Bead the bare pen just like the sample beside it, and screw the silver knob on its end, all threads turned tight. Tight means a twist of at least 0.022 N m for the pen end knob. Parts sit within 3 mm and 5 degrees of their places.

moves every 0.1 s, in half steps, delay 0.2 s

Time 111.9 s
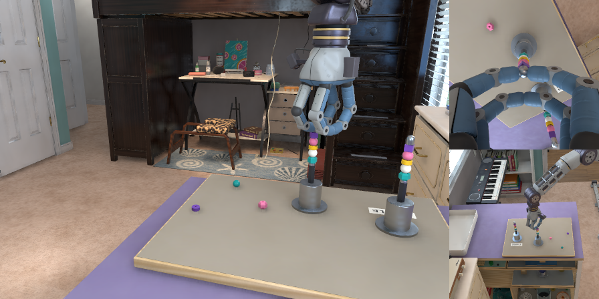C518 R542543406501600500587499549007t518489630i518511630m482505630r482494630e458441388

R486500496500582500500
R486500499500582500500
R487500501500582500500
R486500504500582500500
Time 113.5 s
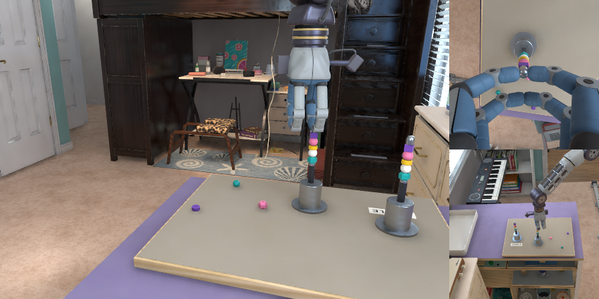C518 R535543410501600499486499401007t518489630i518511630m482505630r482494630e455434390

R507500512500582500500
R509500511500582500500
R508500509502576499500
R506500506500550500500
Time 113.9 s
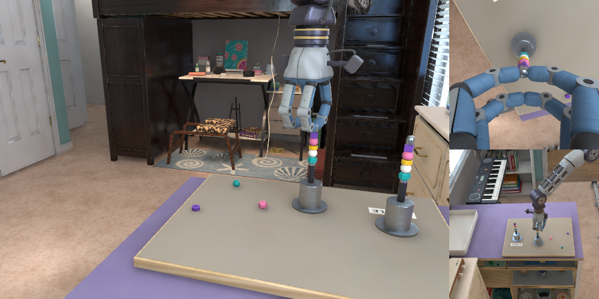C518 R536543413501600500435500424007t518489630i518511630m482505630r482494630e455436392

hold
R501500502500504500500
hold
R500500500
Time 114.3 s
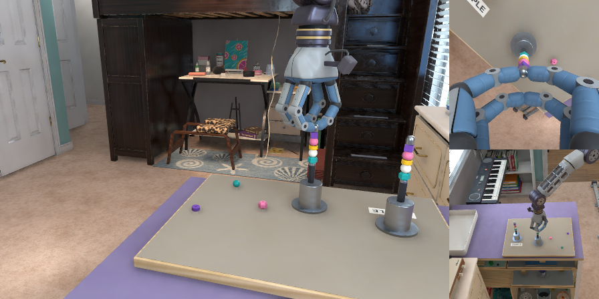C518 R537543414500600499416500446007t518489630i518511630m482505630r482494630e456438392

Rt500505497i500491496m500492496r500508496
Rt500501500i500499500m500499500r500501500
Rt500499500i500501500m500501500r500499500
hold
Rt500499499i500501499m500501499r500499499
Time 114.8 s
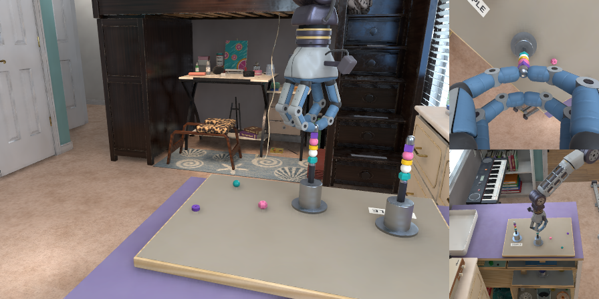C518 R537543414500600500416500446009t518488631i518512631m482506631r482493630e456438392

Rt500499499m500501499r500499499
Rt500495500i500505500m500505500r500495500
Rt500492500i500507500m500510501r500491501
Rt500495500i500506500m500510501r500491501
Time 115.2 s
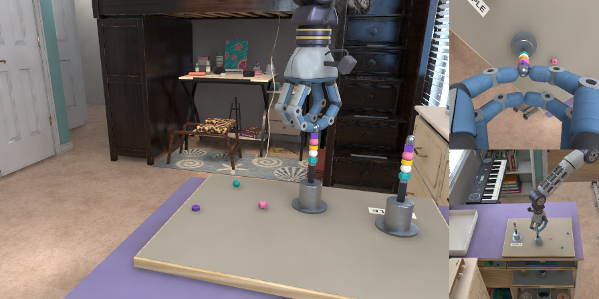C518 R537543414500600500416500446011t518486630i518513630m482507630r482492630e456438392

Rt500499500i500502500
hold
Ri500499500
hold
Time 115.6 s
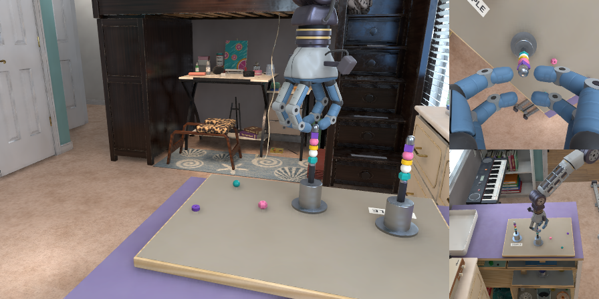C518 R537543414500600500416500446021t518482631i518519631m482518631r482482631e456438392

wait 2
R499484498t500497500i500503500m500504500r500496500
R496466498t500493500i500507500m500507500r500493500
R487442498t500491500i500509500m500510500r500490500
R479432496
R467430491
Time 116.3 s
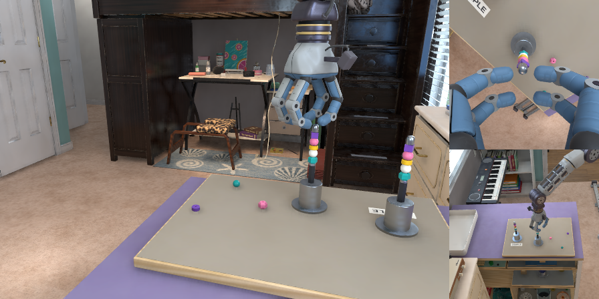C518 R537540414501600500416500446026t518479631i518521631m482520631r482480631e455435392

R462440490
R463456492
R474472495
R486488496
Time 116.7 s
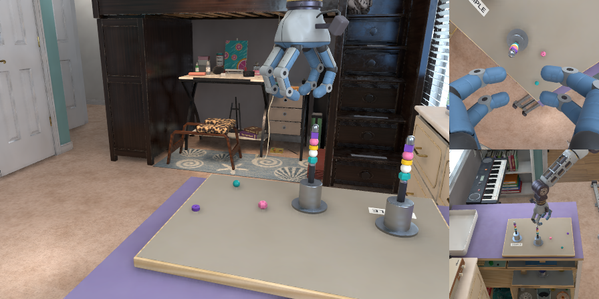C518 R530526412501600500416501446039t518472631i518528631m482528631r482472631e448419390

R495496499
hold
R500500500
hold
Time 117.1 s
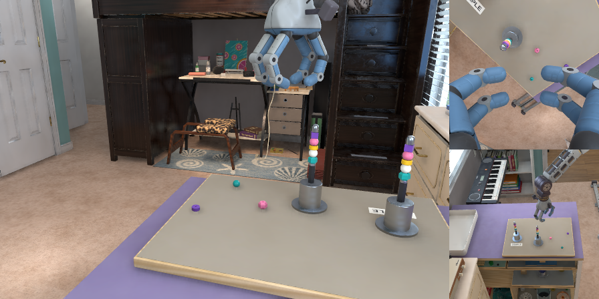C518 R527523411501600500416500446039t518472631i518528631m482528631r482472631e446417390

hold
hold
hold
hold
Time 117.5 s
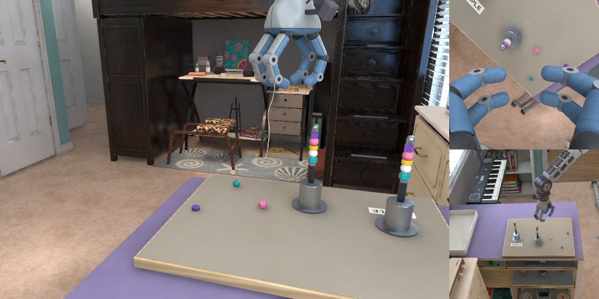C518 R527523411500600500416500446039t518472631i518528631m482528631r482472631e446417390

hold
hold
hold
hold
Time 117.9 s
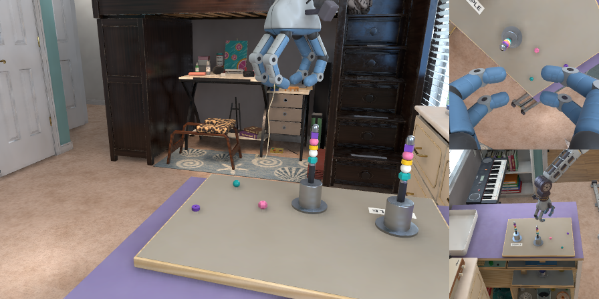C518 R527523411500600500416500446039t518472631i518528631m482528631r482472631e446417390

done
